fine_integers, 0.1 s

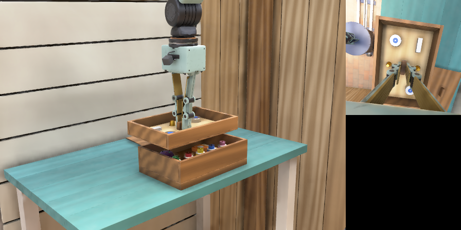R 418 -623 158, 1 -2 -100, 66 -75 2, 15. Base. Camera 442 604 484, 1 -97 -24, -100 0 -2
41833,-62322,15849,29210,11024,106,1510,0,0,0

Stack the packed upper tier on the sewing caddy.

39337,-61490,15149,29314,11210,-59,0,7,8,3
